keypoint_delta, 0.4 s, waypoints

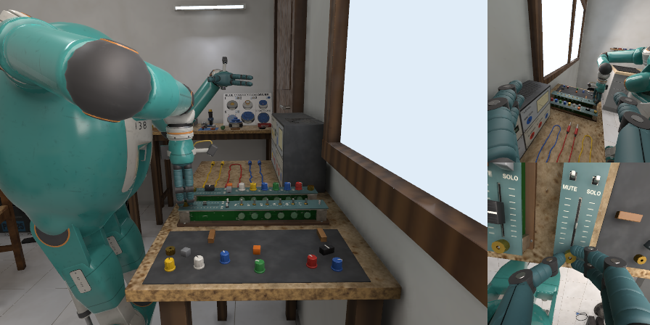R -145 257 662, 1 100 0, 21 0 -98, 6, tips 0 -13 146, 12 11 146, -12 11 147. L -48 -27 1103, 28 7 -96, -96 -4 -28, 126, tips 0 75 145, 12 -74 147, -12 -74 147. Base. Camera 314, 0 25 97, 100 2 0

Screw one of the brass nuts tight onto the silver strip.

R502500499516500489481500509t500510496i500494498m500492497 L500501500500499499500500499 B500500500
